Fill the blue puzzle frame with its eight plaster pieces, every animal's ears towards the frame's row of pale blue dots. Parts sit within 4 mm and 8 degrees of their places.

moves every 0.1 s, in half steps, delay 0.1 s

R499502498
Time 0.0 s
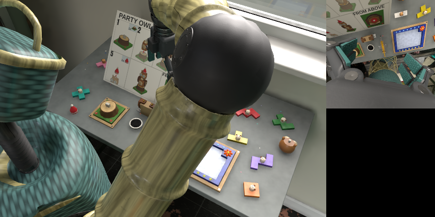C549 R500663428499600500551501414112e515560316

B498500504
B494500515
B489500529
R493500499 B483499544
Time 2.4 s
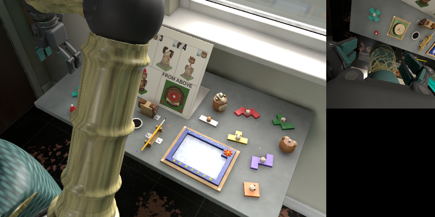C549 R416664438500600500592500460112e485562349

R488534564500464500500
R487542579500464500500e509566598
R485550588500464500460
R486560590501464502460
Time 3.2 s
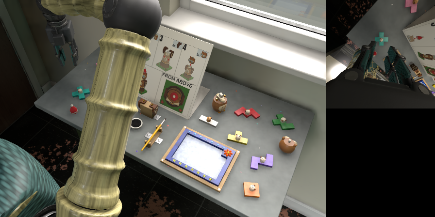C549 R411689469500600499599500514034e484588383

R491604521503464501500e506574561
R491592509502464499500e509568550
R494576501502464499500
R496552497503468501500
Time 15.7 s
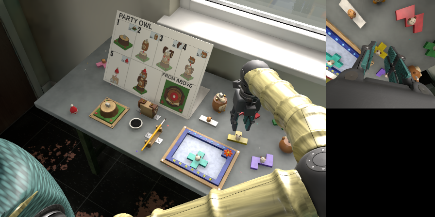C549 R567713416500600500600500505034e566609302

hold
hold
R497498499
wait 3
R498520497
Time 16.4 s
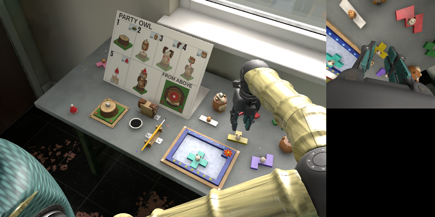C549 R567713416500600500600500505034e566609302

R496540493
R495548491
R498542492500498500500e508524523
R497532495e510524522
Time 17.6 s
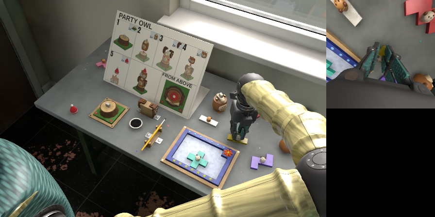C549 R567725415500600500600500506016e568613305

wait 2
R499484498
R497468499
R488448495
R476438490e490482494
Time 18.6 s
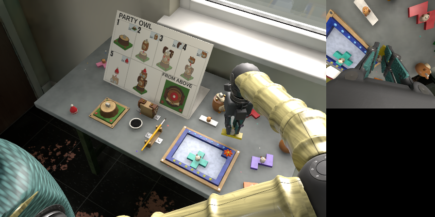C549 R554710409500600501600500502016e563604295

R401500454498510501500e487478501
R401502454498510501500e485478506
R399502455498510501500e484476509
R402504456498510501500e484476512
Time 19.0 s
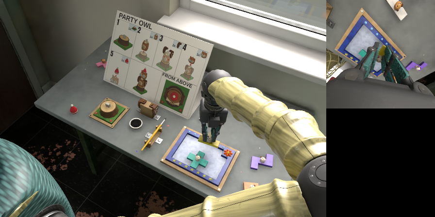C549 R533710399501600500600499495016e559598292

R416512460501510502500
R437518469501508502500
R462524482499508503500
R484524493498510501500
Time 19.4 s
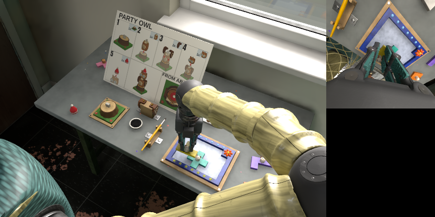C549 R517712392500600500599500488016e556594294

R494516497
hold
hold
hold
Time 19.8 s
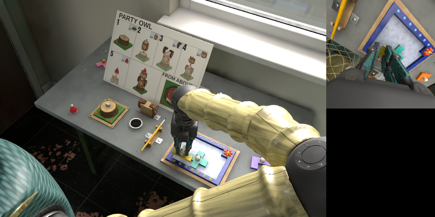C549 R516715392500600500599500484016e555593295

hold
hold
R499510498
R500518500500502500500
R500524500e510516526
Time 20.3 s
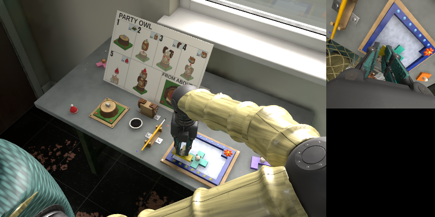C549 R516716392500600500599500484016e555594297

R499524498
R499522498
R499516498
hold
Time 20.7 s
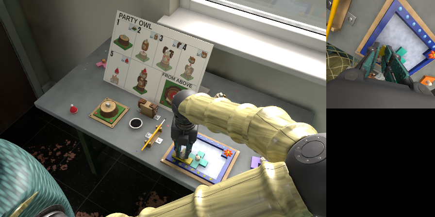C549 R517721392500600499599500484016e557595299

hold
hold
R499504498
R498506497502502499500
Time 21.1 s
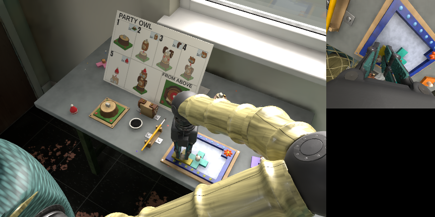C549 R516722392500600500599500483016e557595299

R498510497
R497508499
R497506499
hold
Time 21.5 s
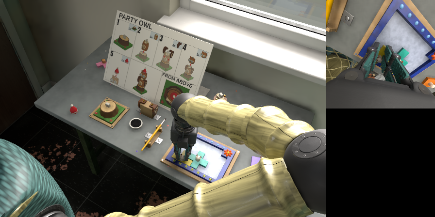C549 R516723391501600500599499483016e556595300

hold
R499504498501500502511
hold
hold
hold
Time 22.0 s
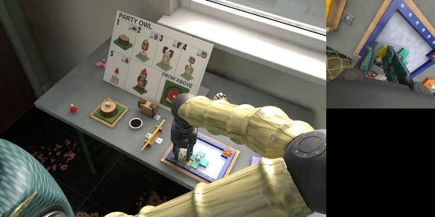C549 R516723391500600500599500483027e557596300

hold
hold
R497486499
R497470499
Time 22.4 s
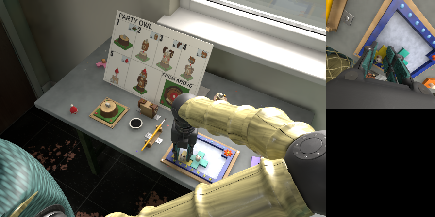C549 R516722391500600500599500483027e556595299

R497448502e498492488
R492432507500498500507e495490487
R475420525500486500500e486482508
R454422549499472498500e479480544
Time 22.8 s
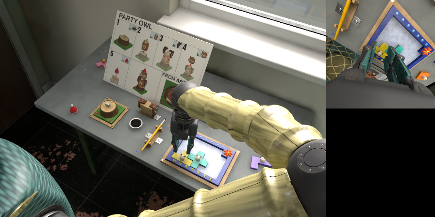C549 R515711393500600501599500485034e555593295

R432444575499460498500e474482588
R417474590498454501500e472490621
R411492598498450501500e471500637
R409500599501450502500e470510638
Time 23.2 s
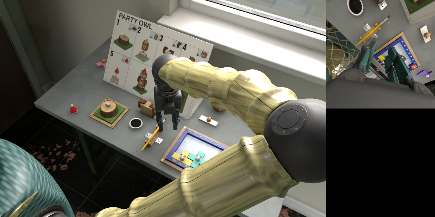C549 R498700412501600499598500520034e547588315

R410502596501450502500e467518633
R410504596501450502500e465524630
R410504596501450502500e463532626
R409504595503450501500e460536621
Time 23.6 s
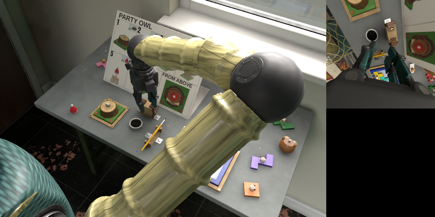C549 R479700433500600499584500554034e539590341

R410504594503450501500e457540616
R411504595501448502500e452544614
R411504595501450502500e449548609
R410504594503450501500e447552605
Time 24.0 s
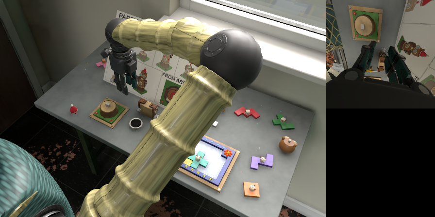C549 R460700453500600499559501581034e528597363

R409504592503448501500e442556601
R412506593501450502500e437558597
R414506592501450502500e434560594
R415504593502450499500e429562590
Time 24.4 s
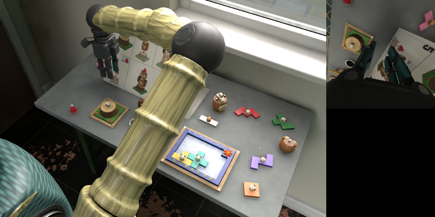C549 R442700473500600499525501597034e514606383

R415504593502450499500e422566585
R417504593503452501500e417568581
R425504599503460501500e411568575
R441506604503470501500e407570571
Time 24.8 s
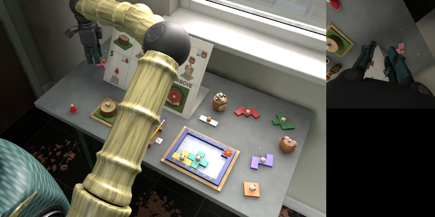C549 R425700494500600499491501600034e496618399

R474514601502484499500e421574560
R508524592e441576549
R521544562
R515560531504500500500
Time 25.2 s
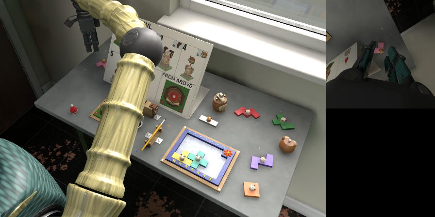C549 R424705512500600498484502599034e483630408

R506552510
R503536501
R499518498
hold
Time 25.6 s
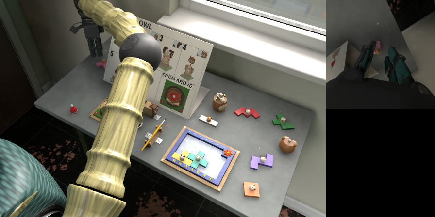C549 R425712514500600500484500599034e483634410

R499502498
hold
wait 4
R501502497
hold
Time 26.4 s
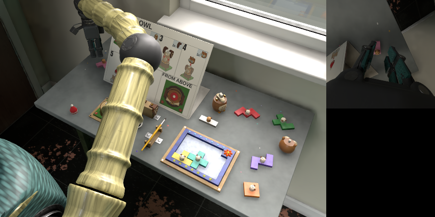C549 R425713514500600500484500599034e484634410

hold
hold
R503520496500498500500
R506540494
R508548493500498500500e508538509
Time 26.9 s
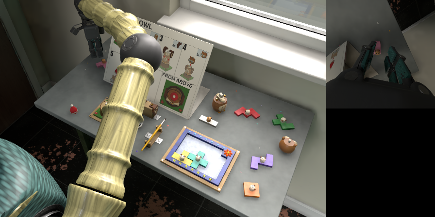C549 R425716514500600500483500599034e484635410

R506542494500498500500e508540509
R502534495500498500500
R500524496
R500512496
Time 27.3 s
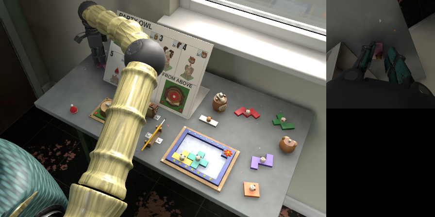C549 R426723513500600500482500598034e486639411

hold
hold
R500500500500500500466
hold
